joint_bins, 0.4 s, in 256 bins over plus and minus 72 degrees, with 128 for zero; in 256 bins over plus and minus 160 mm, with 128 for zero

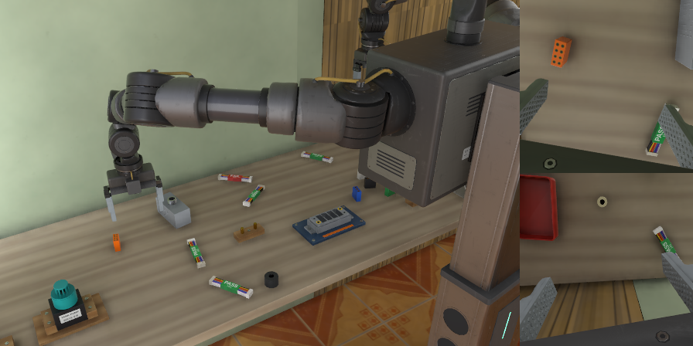R joints 115 34 -123 97 -70 19 147, 550 -304 257, 0 0 -100, -5 100 0, 105. L joints 96 48 -124 68 -64 14 -84, 560 516 114, 0 0 -100, -28 -96 0, 110. Torso joints 775. Base. Camera -515 884 858, 70 -50 -51, -59 -81 -3

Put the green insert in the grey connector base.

128 129 126 144 134 121 94 121 121 125 136 112 123 130 163 121 127 128 128 128
